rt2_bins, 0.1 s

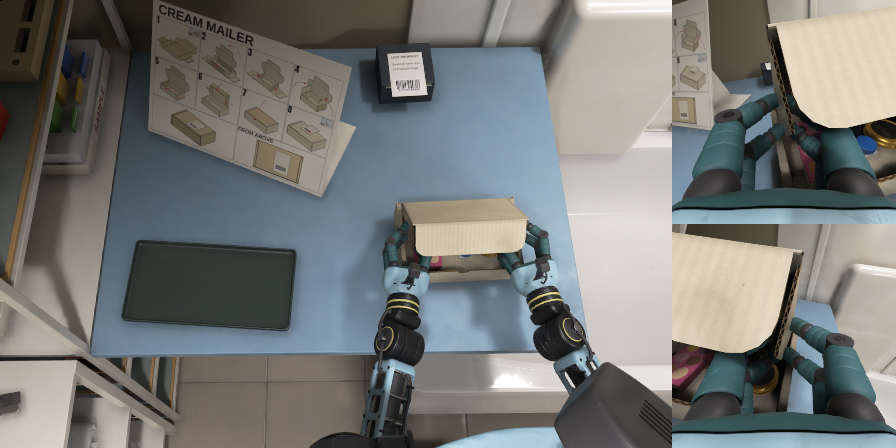R 539 -98 967, 97 21 -9, 22 -97 13, 0, tips 19 -4 128, 19 12 132, -19 5 130, -19 -9 131. L 531 105 966, 99 -14 -9, -15 -98 -13, 0, tips 19 4 129, 19 -11 132, -19 -5 130, -19 9 131. Base. Camera 12 248 2159, 41 0 -91, -1 -100 0

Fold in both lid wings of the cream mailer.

0 128 128 128 128 128 128 255 128 128 128 128 128 128 128 128 128 128 128 128 128 128 128 128 128 128 255 128 129 129 128 128 128 128 128 128 128 128 128 128 128 128
